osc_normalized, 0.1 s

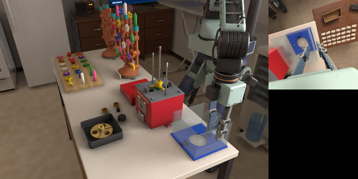R 529 448 102, 1 1 -100, 16 99 1, 30. Base. Camera 1033 771 578, -46 -73 -51, -84 55 -3

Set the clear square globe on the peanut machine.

[0.000, 0.001, -0.023, 0.000, 0.000, 0.000, 0.57, 0.000, 0.000, 0.000]
